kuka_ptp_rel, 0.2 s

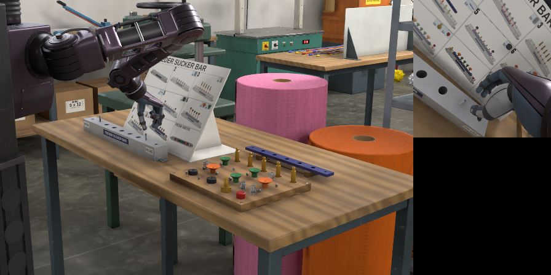R joints 111 42 -135 135 44 -77 127, 427 -160 93, 0 1 -100, 92 -39 0, 23, tips 13 22 105, 20 57 106, 6 57 105, -8 34 55, -18 33 50. Torso joints 637. Base. Camera -1039 -1154 550, 85 46 -27, 48 -88 0

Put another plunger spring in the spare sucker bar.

PTP_REL {A1 2.08, A2 9.26, A3 -3.29, A4 1.98, A5 -2.41, A6 -0.09, A7 -3.04}
GRIP(23.2)
